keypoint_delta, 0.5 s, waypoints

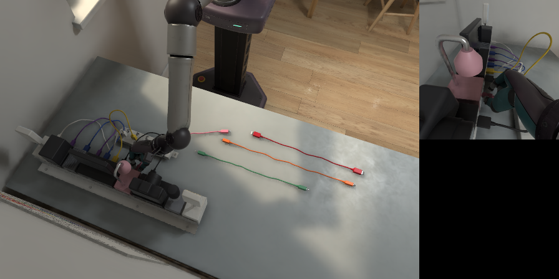R -267 965 346, -28 86 -42, -84 -1 55, 0, tips 14 38 123, 16 58 126, 7 45 62, -10 43 56, -22 42 51. Base. Camera 1797, -1 90 43, 100 1 0

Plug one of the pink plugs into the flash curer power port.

R495501498506499494505499492t505518493i504478490m500500500r500500500l501500500 B500500500
